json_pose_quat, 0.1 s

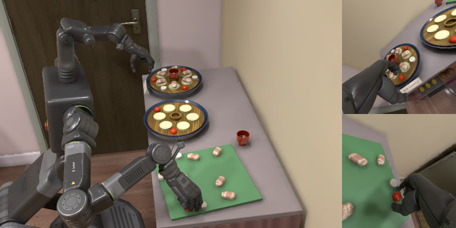R 345 -530 29, 0 0 -100, 60 -80 0, 24, tips 14 20 124, 15 75 126, 6 43 74, -10 41 66, -21 39 60. L 400 295 118, 0 0 -100, -97 26 0, 62, tips 15 -8 124, 24 -85 126, 6 -86 126, -10 -40 66, -22 -39 60. Base. Camera 54 -1394 1063, 22 78 -58, 95 -31 -5
{"right": {"position": [0.345, -0.530, 0.029], "rotation": [0.000, 0.948, 0.318, -0.002], "gripper": 0.024, "thumb": [0.014, 0.020, 0.124], "index": [0.015, 0.075, 0.126], "middle": [0.006, 0.043, 0.074], "ring": [-0.010, 0.041, 0.066], "little": [-0.021, 0.039, 0.060]}, "left": {"position": [0.400, 0.295, 0.118], "rotation": [0.002, 0.609, -0.793, -0.001], "gripper": 0.062, "thumb": [0.015, -0.008, 0.124], "index": [0.024, -0.085, 0.126], "middle": [0.006, -0.086, 0.126], "ring": [-0.010, -0.040, 0.066], "little": [-0.022, -0.039, 0.060]}, "base": [0.000, 0.000, 0.000]}

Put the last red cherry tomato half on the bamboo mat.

{"right": {"gripper": 0.022, "thumb": [0.015, 0.022, 0.124], "index": [0.015, 0.072, 0.126], "little": [-0.021, 0.039, 0.059]}, "left": {"position": [0.400, 0.294, 0.119], "thumb": [0.015, -0.007, 0.124], "little": [-0.021, -0.039, 0.060]}}
